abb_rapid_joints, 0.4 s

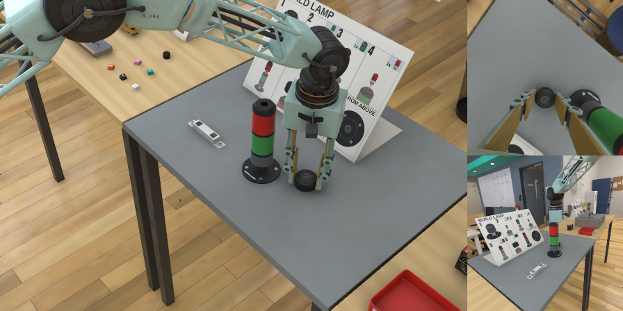R joints 36 56 65 0 59 -53, 830 -584 32, 0 0 -100, -29 96 0, 52. Torso joints 78. Base. Camera -48 -996 1009, 59 42 -69, 58 -81 0
MoveAbsJ [36.1,55.9,65.0,-0.2,59.0,-52.5], vmax, fine, tool0;
g_MoveTo 52.2;
Set_torso [77.7];
Set_base [0.0,0.0,0.0];

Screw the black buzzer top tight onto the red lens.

MoveAbsJ [36.1,53.2,62.0,-0.1,64.5,-71.5], vmax, fine, tool0;
g_MoveTo 44.2;
Set_base [0.0,-0.1,0.0];
